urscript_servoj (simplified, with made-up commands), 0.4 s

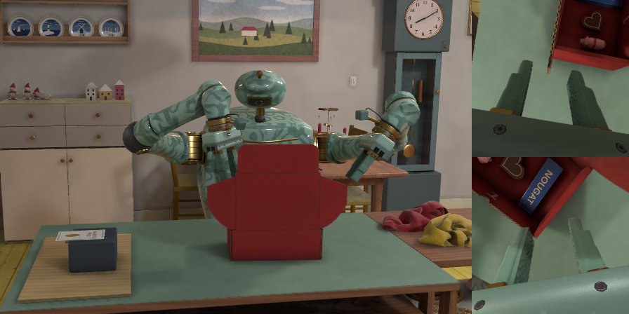R joints 121 36 -73 87 151 -131 59, 564 -153 211, 9 18 -98, 71 -70 -7, 38. L joints 114 18 -54 42 144 -128 -19, 676 151 224, 3 -60 -80, -99 8 -10, 38. Torso joints 168. Base. Camera 2117 -384 545, -97 16 -18, 16 99 1
right: servoj([2.1183, 0.6273, -1.2684, 1.5235, 2.6392, -2.2783, 1.0293])
right: rq_move(166)
left: servoj([1.9954, 0.3196, -0.9467, 0.7259, 2.5177, -2.2380, -0.3390])
left: rq_move(166)
set_torso([0.168])
set_base([0.000, 0.000, 0.0000])

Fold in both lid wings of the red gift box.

right: servoj([2.0745, 0.6631, -1.1682, 1.4885, 2.7054, -2.3512, 0.7558])
left: servoj([1.9951, 0.3198, -0.9468, 0.7273, 2.5177, -2.2376, -0.3388])
set_base([0.000, 0.000, 0.0005])
